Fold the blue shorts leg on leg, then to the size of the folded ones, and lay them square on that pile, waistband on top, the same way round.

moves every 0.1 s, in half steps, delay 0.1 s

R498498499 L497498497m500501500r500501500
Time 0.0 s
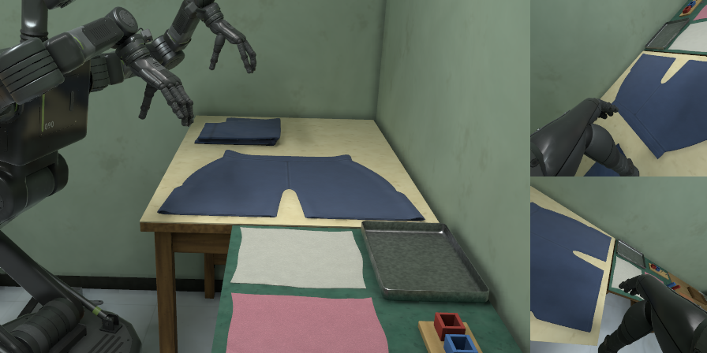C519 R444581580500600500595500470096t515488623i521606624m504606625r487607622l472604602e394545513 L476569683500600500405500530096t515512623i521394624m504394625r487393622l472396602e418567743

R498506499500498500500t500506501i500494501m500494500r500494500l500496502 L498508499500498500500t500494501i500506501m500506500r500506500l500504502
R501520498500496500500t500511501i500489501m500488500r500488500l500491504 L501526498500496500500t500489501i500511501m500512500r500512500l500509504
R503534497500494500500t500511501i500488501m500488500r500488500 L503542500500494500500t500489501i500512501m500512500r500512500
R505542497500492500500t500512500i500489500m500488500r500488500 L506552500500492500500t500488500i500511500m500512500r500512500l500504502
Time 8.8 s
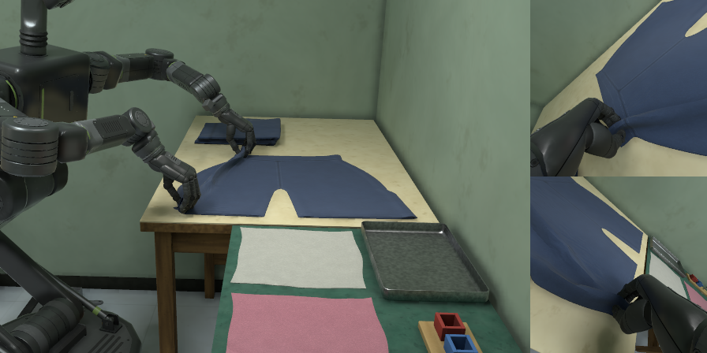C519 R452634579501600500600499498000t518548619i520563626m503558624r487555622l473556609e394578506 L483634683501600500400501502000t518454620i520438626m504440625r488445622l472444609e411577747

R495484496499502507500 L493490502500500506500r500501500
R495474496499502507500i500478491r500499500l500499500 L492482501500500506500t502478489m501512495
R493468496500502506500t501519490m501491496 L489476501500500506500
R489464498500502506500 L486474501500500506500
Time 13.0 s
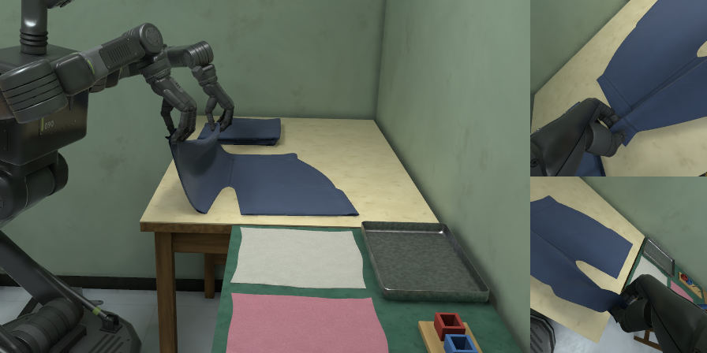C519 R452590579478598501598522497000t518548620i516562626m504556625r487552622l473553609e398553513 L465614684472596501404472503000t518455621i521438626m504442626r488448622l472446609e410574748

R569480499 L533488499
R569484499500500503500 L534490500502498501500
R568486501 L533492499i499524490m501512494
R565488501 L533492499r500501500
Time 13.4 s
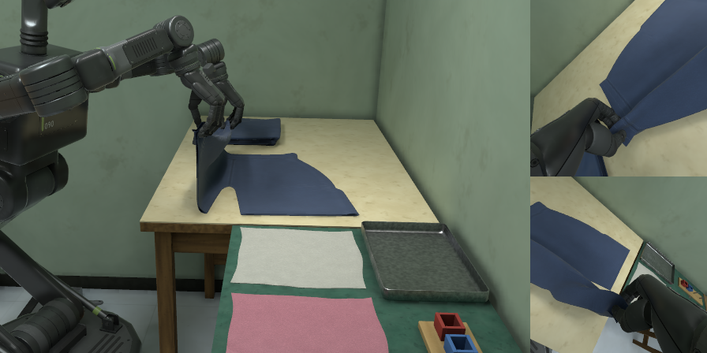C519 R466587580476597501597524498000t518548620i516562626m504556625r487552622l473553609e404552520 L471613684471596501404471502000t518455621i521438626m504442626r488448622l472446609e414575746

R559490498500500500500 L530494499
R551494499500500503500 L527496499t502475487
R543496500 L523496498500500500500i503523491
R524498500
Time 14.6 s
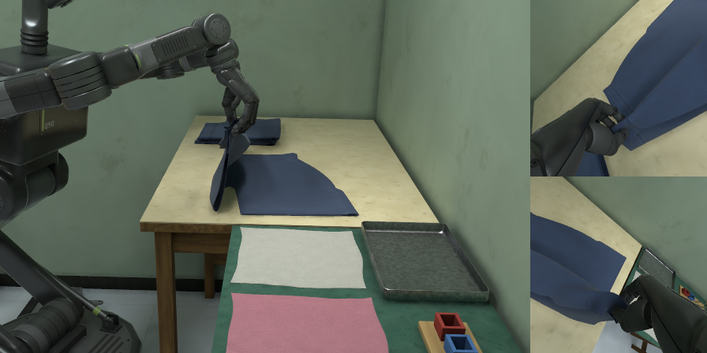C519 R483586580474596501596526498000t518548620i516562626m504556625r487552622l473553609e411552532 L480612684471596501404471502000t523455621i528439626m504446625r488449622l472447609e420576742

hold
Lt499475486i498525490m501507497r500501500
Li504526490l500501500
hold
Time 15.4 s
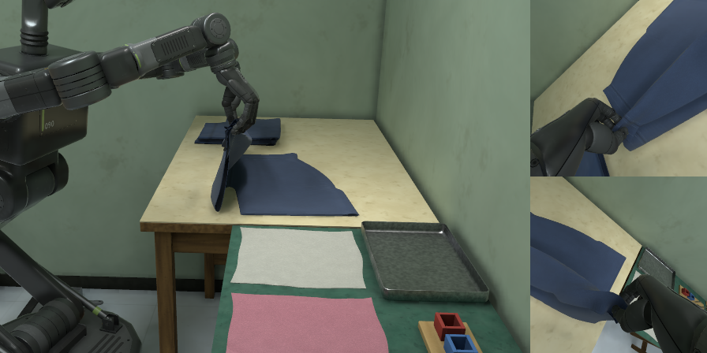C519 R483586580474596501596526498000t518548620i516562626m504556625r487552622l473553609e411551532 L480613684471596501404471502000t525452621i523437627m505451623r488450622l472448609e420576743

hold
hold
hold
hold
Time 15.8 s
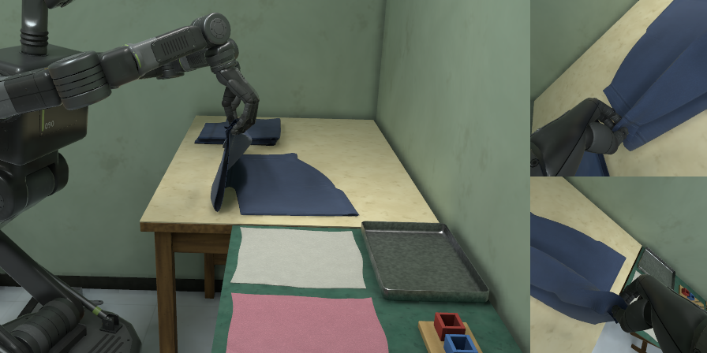C519 R483586580474596501596526498000t518548620i516562626m504556625r487552622l473553609e411551532 L480613684471596501404471502000t525452621i523437627m505451623r488450622l472448609e420576743

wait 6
R495498496 L495496496
R491498492500502500500 L495496493500502500500 B502501502
R486496488 L494496489 B503502504
R485498484500502500500r500499500 L493498484500502500500 B504503506
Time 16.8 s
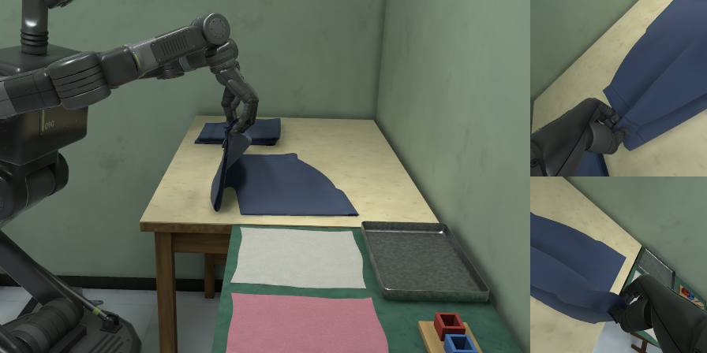C519 R482586580474596501596526497000t518548620i516562626m504556625r487552622l473553609e411552531 L480612684471596501404471502000t525452621i523437627m505451623r488450622l472448609e420576743

R480498480500502500500 L491498479500504500500 B506504507
R476496476500504500500 L488496477 B507505509
R472496474500506500500 L488498474500504500500e511496494 B508506510
R468498470 L485498471500504500500 B509506511
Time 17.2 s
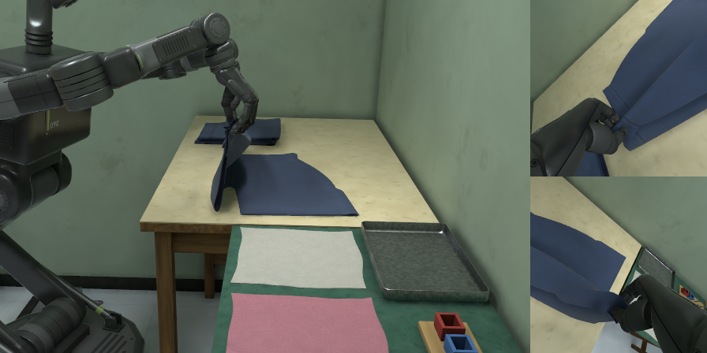C519 R482586580474596501596526497000t518548620i516562626m504556625r487551622l473553609e414552528 L480612684471596501404471502000t525452621i523437627m505451623r488450622l472448609e422577745

R465498467500504500500 L483496467500506500500 B510507512
R463496463500506500500e472494462 L484496463500506500500 B510508514
R459496462500508500500 L481496460500506500500 B511508515
R457496461500506500500 L480498462500506500500 B512508515
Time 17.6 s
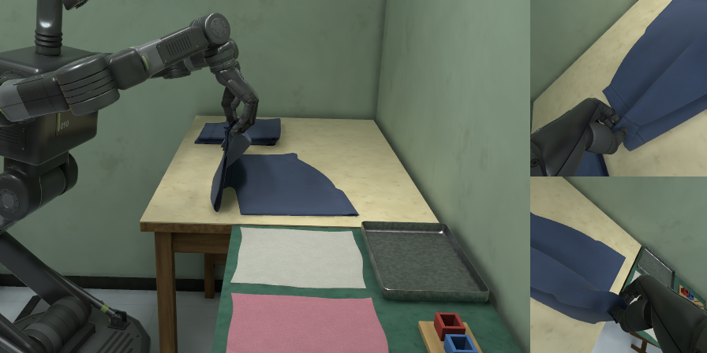C519 R482586580474597501597526497000t518548620i516562626m504556625r487551622l473553609e418552524 L480612684471596501404471503000t525452621i523437627m505451623r488450622l472448609e426576747

R457500458502506501500 L481498457500506500500 B512509516
R456498457502506501500 L483498456500506500500 B513509517
R453496457500506500500 L480496456500508500500 B513509517
R453496454500508500500 L480496456500508500500 B513510517
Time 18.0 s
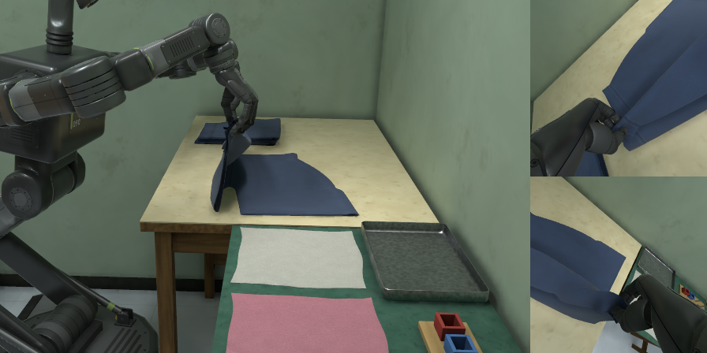C519 R482586580474597501597526498000t518548620i516562626m504556625r487551622l473553609e421553521 L480612684471596501404471502000t525452621i523437627m505451623r488450622l472448609e430577749

R453498454499508502500 L478496455500508500500 B513510517
R453496457499508502500 L478498455500506500500 B514510517
R454498455500506500500 L480498456500506500500 B513509517
R457500455500506500500 L481498457500508500500 B513509516
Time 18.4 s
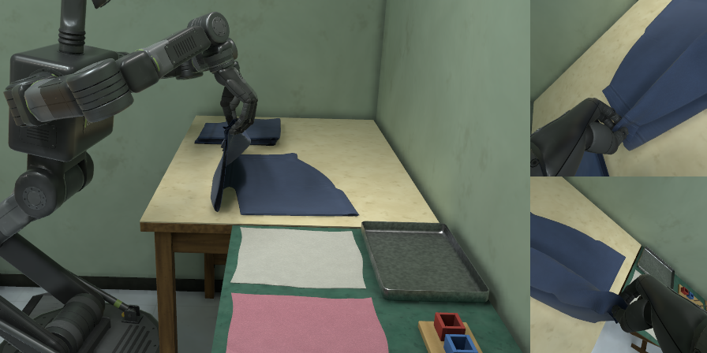C519 R482585579474597501597526497000t518548620i516562626m504556625r487551622l473553609e426554517 L480612684471596501404471502000t525452621i523437627m505451623r488450622l472448609e437579753

R456498459500506500500 L480496459500508500500 B512509516
R459496462500506500500 L480496462500506500500 B512509515
R462498465499506502500 L483498464499504502500 B511508514
R463498466499506502500 L485498466499506502500 B510507513
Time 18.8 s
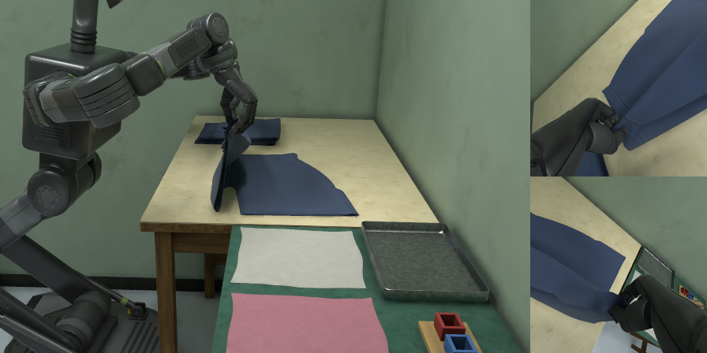C519 R482586579474597501597526497000t518548620i516562626m504556625r487551622l473553609e429556516 L480612684471596501404471503000t525452621i523437627m505451623r488450622l472448609e443579755

R466498468502506501500 L485498469500506500500 B509506512
R469496471 L485498471 B508506511
R472496474500504500500 L487498475500504500500 B508505510
R477498480 L490498481500504500500e513494488 B507504508
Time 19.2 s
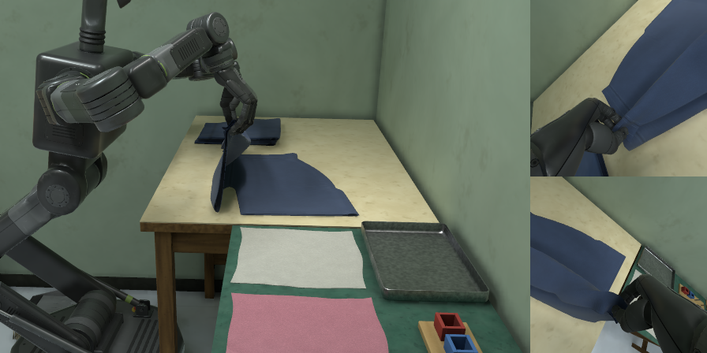C519 R482586579474596502596526497000t518548620i516562626m504556625r487551622l473553609e430557515 L480612683470596501404470502000t525452621i523437627m505451623r488450622l472448609e446580756

R482498484500502500500 L493498484 B505504507
R485498487500502500500 L493498486500502500500 B504503505
R489496491 L492498493 B503502504
R494496495 L495498496
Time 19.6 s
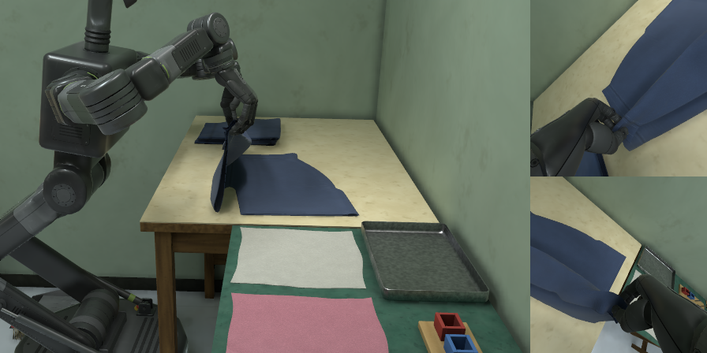C519 R482586579474597501597526497000t518548620i516562626m504556625r487551622l473553609e431558515 L480612683470595501405470503000t525452621i523437627m505451623r488450622l472448609e448579757

hold
hold
hold
hold
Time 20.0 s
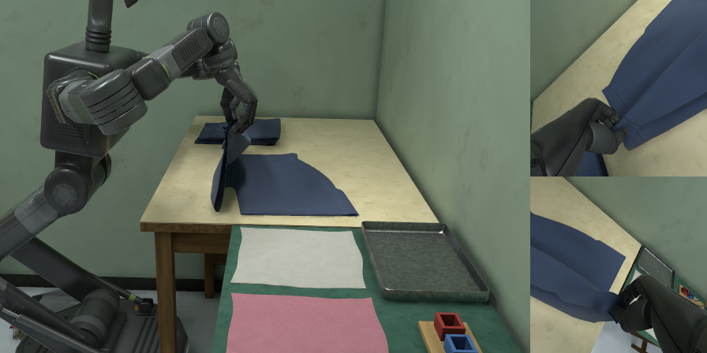C519 R482586579474597501596526498000t518548620i516562626m504556625r487551622l473553609e431558515 L480612683470595501405470502000t525452621i523437627m505451623r488450622l472448609e448579757

hold
hold
hold
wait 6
R513502500 L504500501
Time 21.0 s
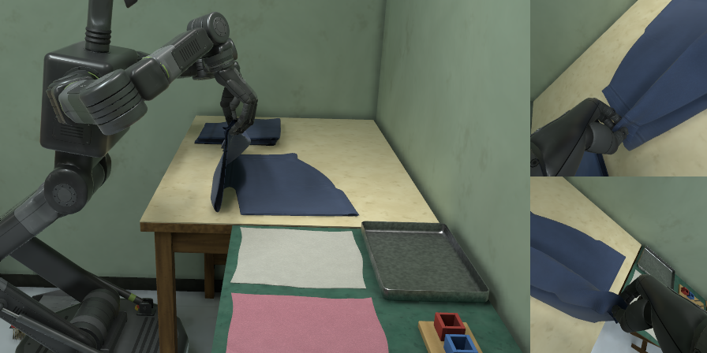C519 R482586579474597501596526497000t518548620i516562626m504556625r487551622l473553609e431558515 L480612683470595501405470502000t525452621i523437627m505451623r488450622l472448609e448579757

R531506500500500503500 L513500500
R544512501 L518504500500500503500
R550514501500500503500 L520506501
R552516500500500503500 L521506503500500503500
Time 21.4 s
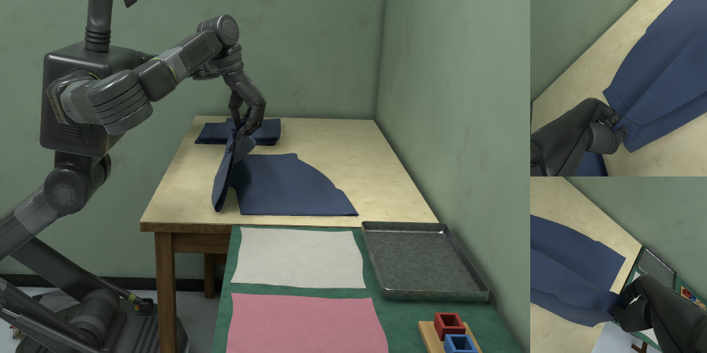C519 R489588579472596501596528498000t518548620i516562626m504556625r487551622l473553609e436559518 L483613683469595501405469502000t525452621i523437627m505451623r488450622l472448609e449580756

R552520500500500503500 L523506501500500503500
R557526501500500503500 L524508500500500503500
R558528500499500504500 L526508501500500503500
R560532501 L526510501499500504500
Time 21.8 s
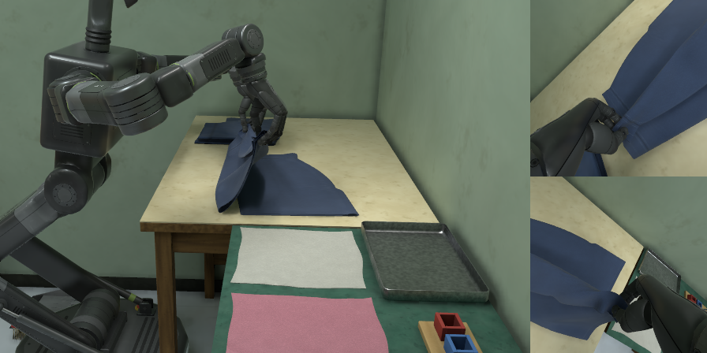C519 R501593579469595501595531498000t518548620i516562626m504556625r487551622l473553609e443561523 L488615683467594502406467502000t525452621i523437627m505451623r488450622l472448609e451581754

R560534501500502503500 L526514501
R558538500499502504500 L526514501500500503500
R554538502499500504500 L524514502500500503500
R551542502500500503500 L523516501500500503500
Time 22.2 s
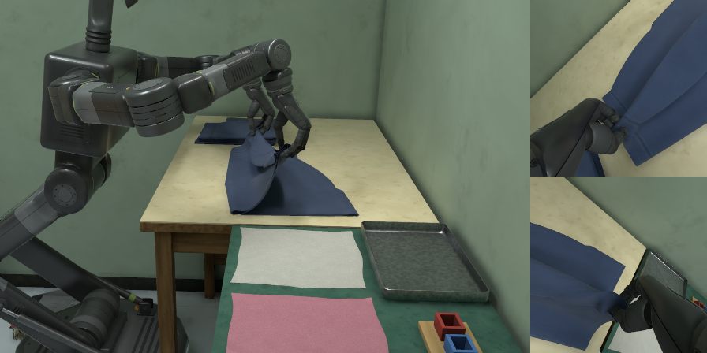C519 R514601579465594501594535497000t518548620i516562626m504556625r487551622l473553609e450564530 L494618684464593501407464503000t525452621i523437627m505451623r488450622l472448609e453582752

R550546501500500503500 L523516501500500503500
R545548499499500504500 L523516501499500504500
R544550501500500503500 L521518500
R541552501500500503500 L518520500500500503500
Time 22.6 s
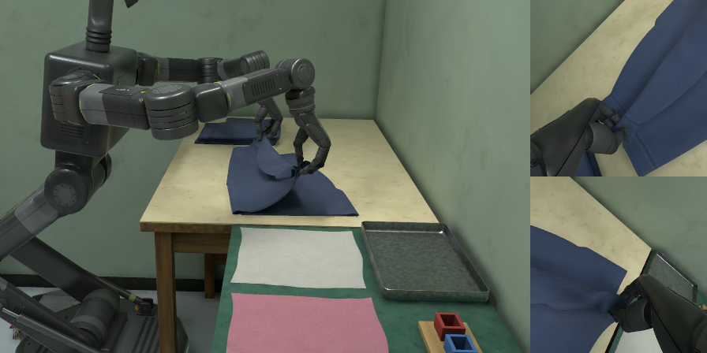C519 R524610580462593501592538497000t518548620i516562626m504556625r487551622l473553609e455567535 L499622684461592501408461503000t525452621i523437627m505451623r488450622l472448609e454584751

R537550500500500503500 L517520502500500503500
R531546500500500503500 L514518502500500503500
R527544499500500503500 L513516500
R523540501 L510514501500500503500
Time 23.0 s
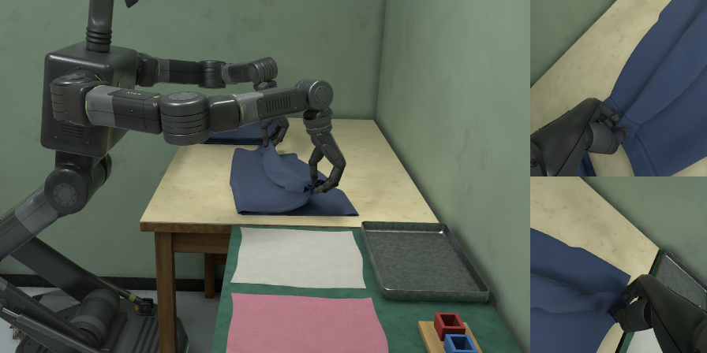C519 R532622580459591501591541498000t518548620i516562626m504556625r487551622l473553609e460572542 L503627684459591501409459503000t525453621i523437627m505451623r488450622l472448609e455586749

R517534502499500502500 L507512501
R508518499 L504506501
hold
L498498499
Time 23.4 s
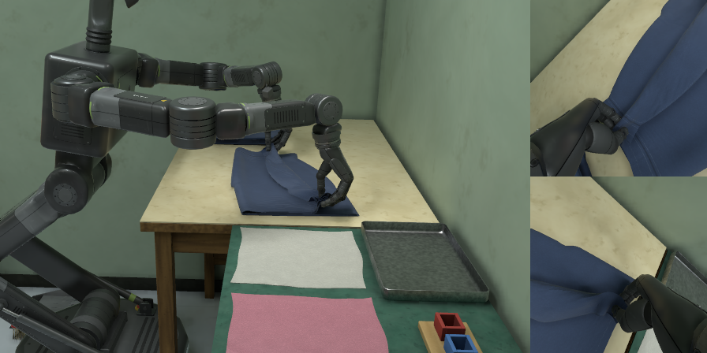C519 R536629580458591501590542498000t518548620i516562626m504556625r487551622l473553609e463575547 L505630684458591501409458503000t525453621i523437627m505451623r488450622l472448609e456587748

R497496500
hold
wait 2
R499496502
hold
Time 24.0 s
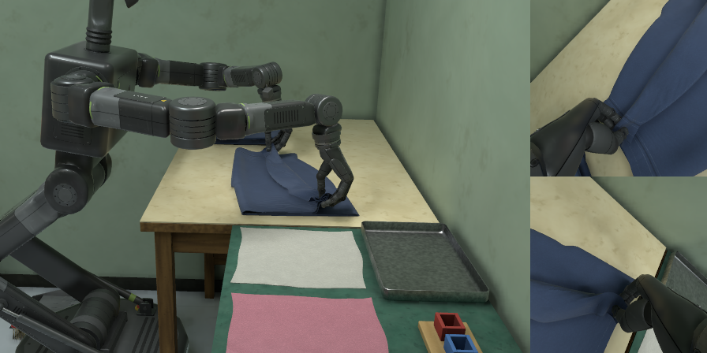C519 R536629580458591501591542498000t518548620i516562626m504556625r487551622l473553609e463575547 L505630684458591501409458503000t525453621i523437627m505451623r488450622l472448609e456587747

hold
hold
R500500500500500497500t501518490i504478492m501493496r500503500l499502501 L500496500500500497500t495480489i497523491m499502498r499498500l500498501
R503500500501500493500t499498499i504492497m500506499r500512501l497512502 L501498498500500494500t493501499i498507497m499489502r500492500l498489502
R503498500501502493500t497475504i503510499m500518501r500523501l499524501 L504498498499500492500t491525504i499489499m499475503r499473501l499476501
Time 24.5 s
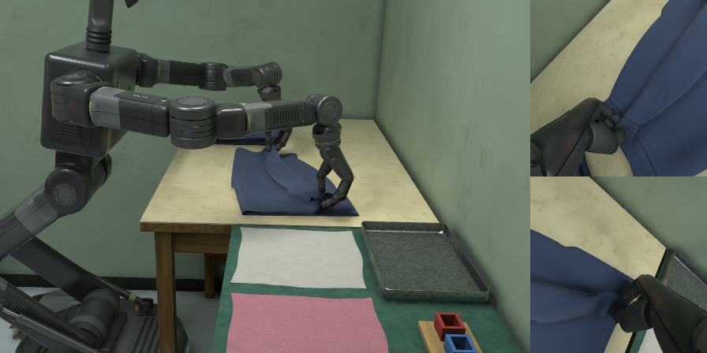C519 R537629580459591501591541498000t519547620i518562626m504557625r487553622l472555610e462575546 L505630684459591501409459503000t524452621i521437627m504450623r487449622l472447610e456587748

R504498498501502490500t496467504i502518499m500521500r500525500l500523499 L504498498499500492500t492534504i500484499m500471502r500471500l501475500
R504498501499500489500t497468503i502521500m500518500r500516499l502516498 L506498500501500490500t494534502i500480499m500479500r500480499l501484499
R504500501499500489500t499484500i501511500m500509499r500509499l502508498 L506498500499500489500t498516500i500490499m500491499l502491498
R506500500499500489500t500496500i500503500m500503500r500503499e492496491 L504498498499500489500t500504500i500497500m500498500
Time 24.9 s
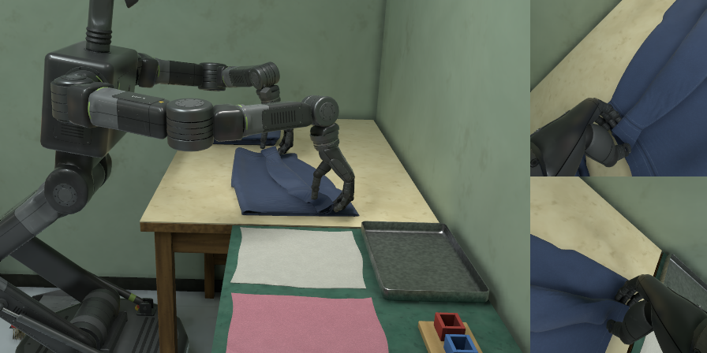C519 R538629580466594501594534497051t515514624i521580625m504579625r487578622l472580610e461576544 L507630684465594501406465503052t515487624i521420626m504420625r487420622l471421610e455587749

R507500498500500487500 L505500497500500487500i500501500
R506498500500500487500 L507500498500500487500
R506500500500500487500 L507500498499500486500t500499500
R507500498500500487500 L507498498499500486500
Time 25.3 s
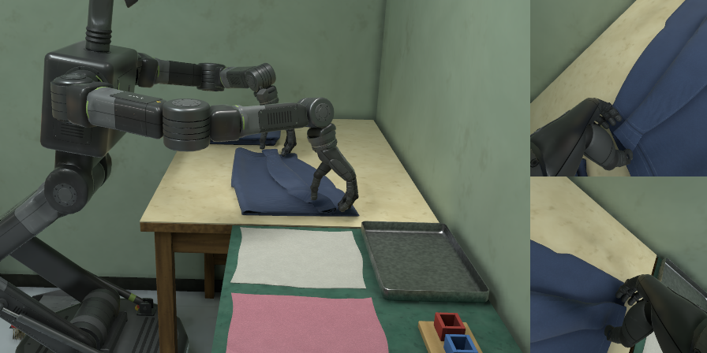C519 R540630580473596501596527497053t515513624i521581625m504581625r487581621l473583609e460575542 L509630684473596501404473503053t515487625i521420625m504420625r487419622l473418609e454588749

R507500501500500487500 L507498498499500489500e498496506
R506500500499500489500 L507500498499500489500
R506500500499500489500 L506500500499500489500
R506500500499500489500 L504498498499500489500
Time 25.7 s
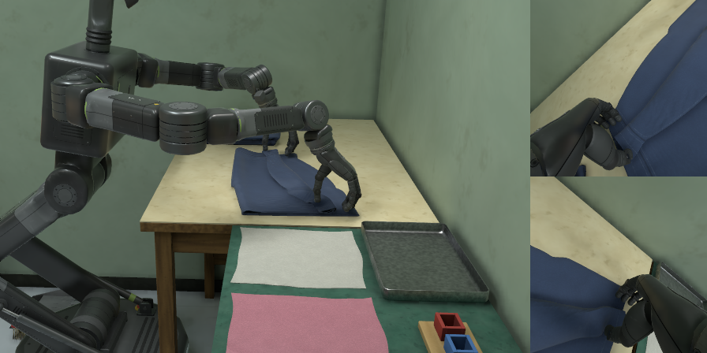C519 R543630580483599501599517497052t515513624i521581625m504581625r487581621l473583609e458576539 L511631683483599500402483503052t515487624i521420625m504420625r487419622l473418609e453588751

R503500500501500490500 L504498498501500490500
R503500500499500492500 L504500498501500490500
R503500500500500494500 L503500500499500492500
R500500500501500496500 L500498500
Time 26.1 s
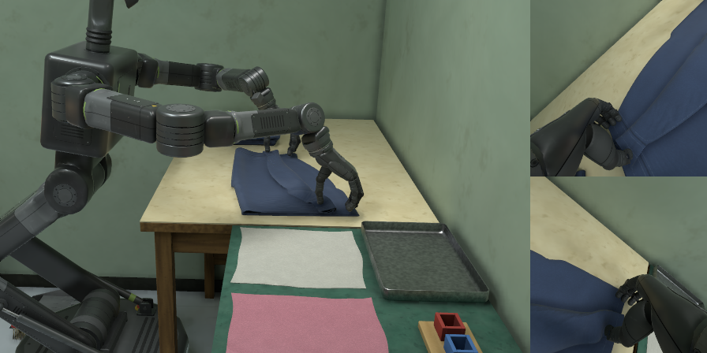C519 R544631580489599501599511497052t515513624i521581625m504581625r487581621l473583609e457577538 L513631683490599501401490503052t515487624i521420625m504420625r487419622l473418609e452588751

hold
R498496499
hold
hold
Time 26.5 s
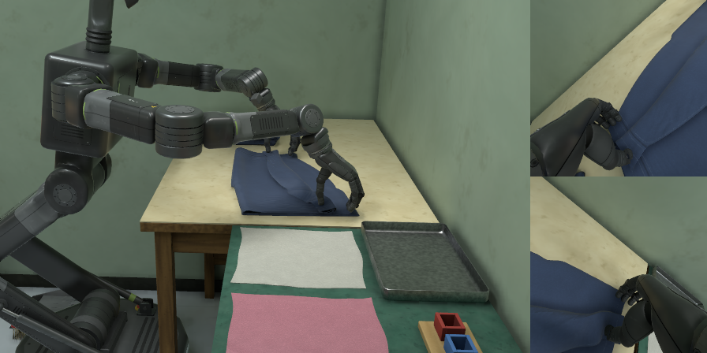C519 R545631580491600501600509497052t515513624i521581625m504581625r487581621l473583609e457577537 L513631683491600500400491503052t515487624i521420625m504420625r487419622l473418609e452589752

R500498500498500496500 L500500500500500497500
R500498500498500493500 L501502498501500493500
R502500501499500492500 L501502498501500490500
R504500501499500489500 L504502498501500490500
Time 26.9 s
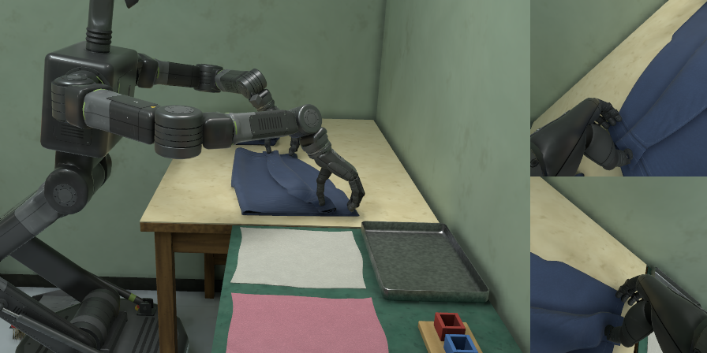C519 R545631580495600500600505497052t515513624i521581625m504581625r487581621l473583609e456578537 L514631682496600500400496503052t515487624i521420625m504420625r487419622l473418609e452589752

R507500501499500489500 L506502500499500492500
R507498501499500492500 L507502498499500492500
R510498501500500494500 L510500498499500492500
R514500502 L514500496
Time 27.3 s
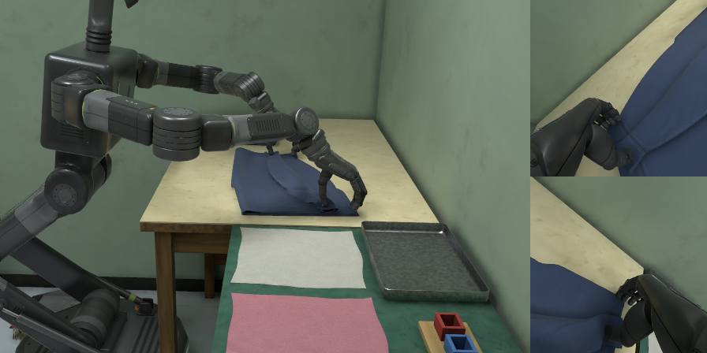C519 R548631580502600500600498497053t515513624i521581625m504581625r487581621l473583609e456578536 L516632682502600500400502503052t515487624i521420625m504420625r487419622l473418609e451590752

R518500500500500497500 L518500497500500497500
R520498501500500497500 L520498499
R520498501500500497500 L521498500500500497500
R520498501500500497500 L523498498t500498500
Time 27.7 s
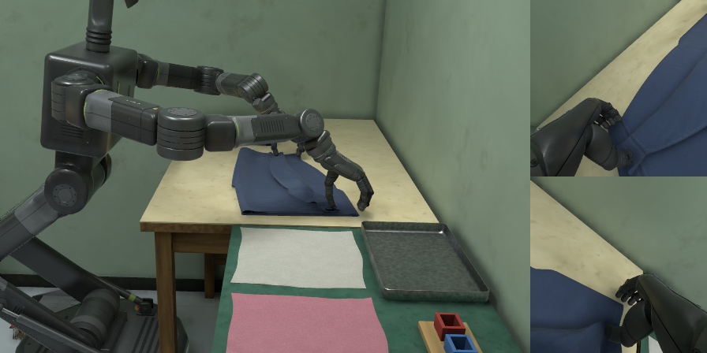C519 R552632580503600500600497497053t515513624i521581625m504581625r487581621l473583609e458579539 L520632682503600500400503503053t515488624i521420625m504420625r487419622l473418609e453591750

R520498501 L521500500500500497500
R520498501500500497500 L521498500
R519498503 L520498499500500497500
R516498500 L515498497t500497500
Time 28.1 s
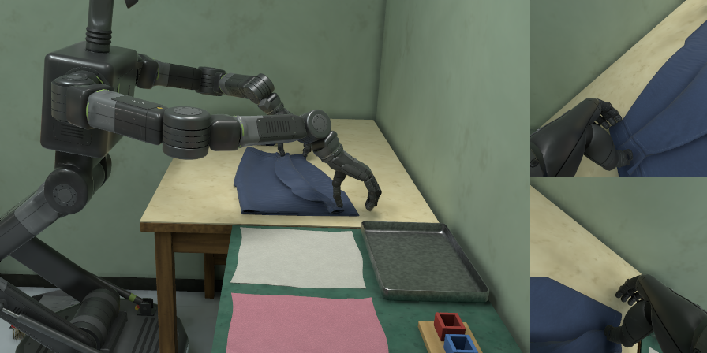C519 R557632581505600500600495497053t515513624i521581625m504581625r487581621l473583609e460579543 L525632681504600500400504503053t515488624i521420625m504420625r487419622l473418609e454591748

L508500499
R502496501
hold
hold
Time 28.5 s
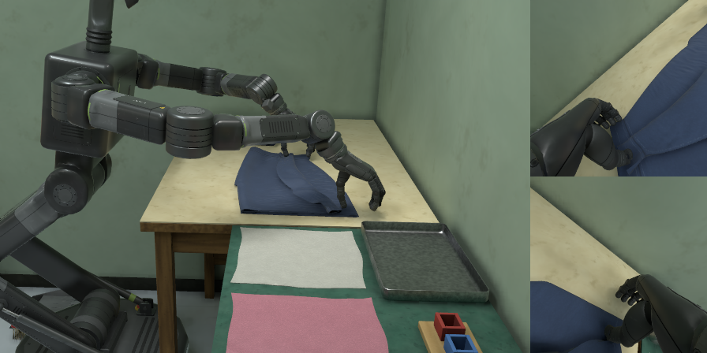C519 R558632581505600500600495497053t515513624i521581625m504581625r487581621l473583609e461579544 L527632681505600500400505503052t515487624i521420625m504420625r487419622l473418609e455591748

R498498499
Re503482503
Re505464504
Re505458507
Re505460510
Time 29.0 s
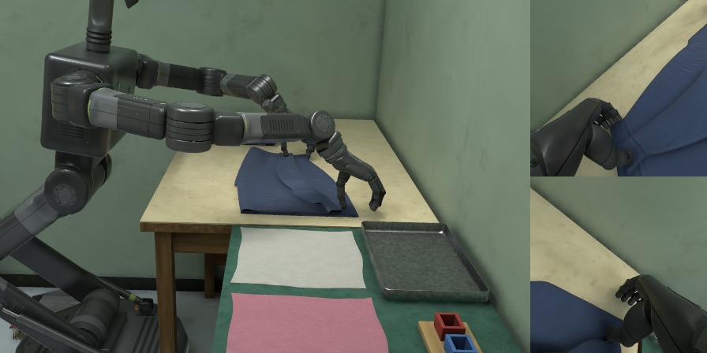C519 R558632581505600500600495497053t515513624i521581625m504581625r487581621l473583609e462573545 L527632681505600500400505503052t515487624i521420625m504420625r487419622l473418609e455591748

Re505462512
Re504462514
Re505464515
Re506464518
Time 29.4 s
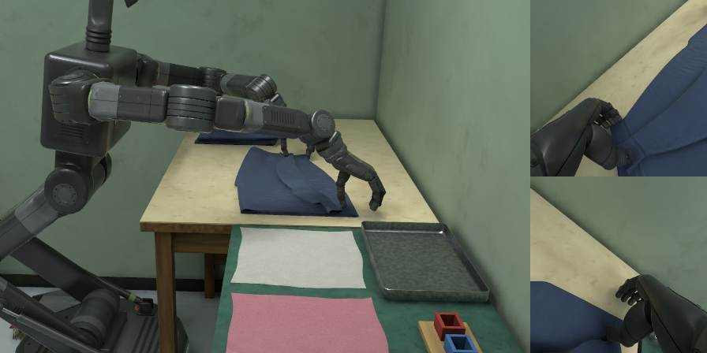C519 R558632581505600500600495497053t515513624i521581625m504581625r487581621l473583609e462567546 L527632681505600500400505503052t515487624i521420625m504420625r487419622l473418609e455591748

Re506464521 Lt500497499
R499492502 L499494502
R498486499500498497500 L497486500
R500478497 L497478500t500499500
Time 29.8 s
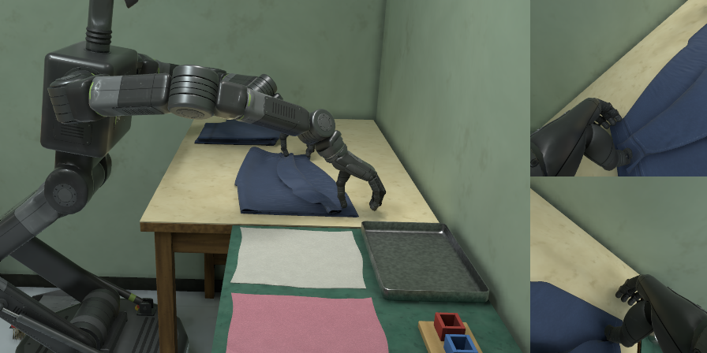C519 R558632581505600500600495497053t515513624i521581625m504581625r487581621l473583609e463560549 L527632681504600500400504503051t515486624i521420625m504420625r487419622l473418609e455591748

R500472497500498497500 L497472500
R498472499500496494500 L497470503t500501501
R498474499500494494500 L496470505500498497500t500502501e502482504
R497476497500494494500 L495468506500502497500
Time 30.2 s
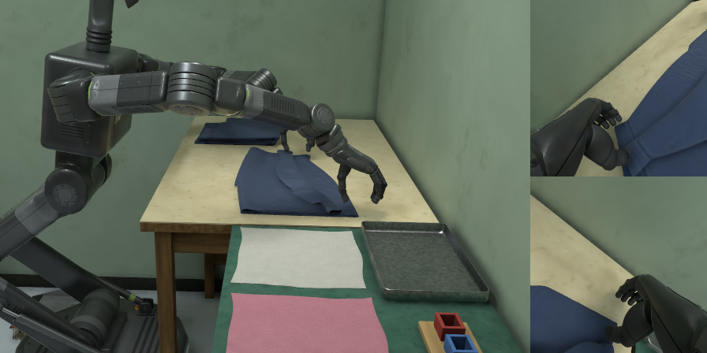C519 R559626580509600500600491500053t515513624i521581625m504581625r487581621l473583609e461557547 L526627682505600500400505503051t515485624i521420625m504420625r487419622l473418609e455588749

R494478498502490491500 L492466509500510500500t500501500
R487482497503484487500 L490468512500518503500
R474484496503478484500 L486468520502522501500
R463486497504476483500 L479468527502524501500
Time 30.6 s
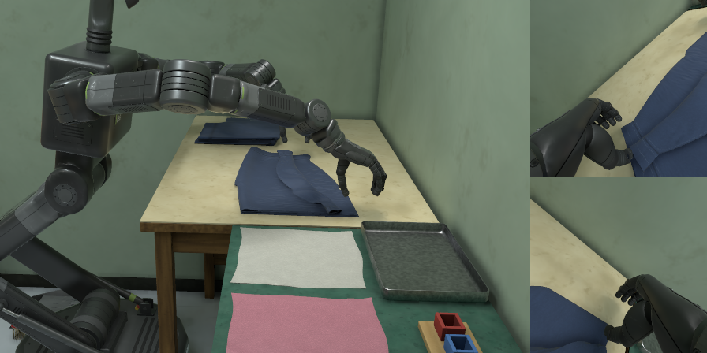C519 R558623580514599501599485507053t515513624i521581625m504581625r487581621l473583609e459556543 L525621684505600500401505510052t515487625i521420625m504420625r487419622l473418609e453585751

R456488496504474483500 L474468536500524503500
R450492497504474483500 L471468543500524503500
R447492497506474481500 L467470548500524503500
R448494500507474482500 L462470554500524503500
